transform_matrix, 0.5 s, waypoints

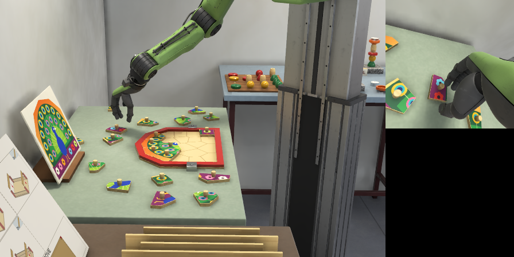R 284 -522 842, -6 -2 -100, 1 -100 1, 35, tips 15 22 124, 24 72 126, 6 72 126, -10 40 66. Base. Camera 1354 793 1404, -69 -64 -34, -68 73 1
matrix: 0.998 0.012 -0.055 0.284 0.011 -1.000 -0.015 -0.522 -0.055 0.015 -0.998 0.842; gripper: 0.035; thumb: 0.015 0.022 0.124; index: 0.024 0.072 0.126; middle: 0.006 0.072 0.126; ring: -0.010 0.040 0.066
base: 0.000 0.000 0.000

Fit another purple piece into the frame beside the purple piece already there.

matrix: 0.937 -0.337 -0.088 0.290 -0.341 -0.940 -0.029 -0.555 -0.073 0.057 -0.996 0.844
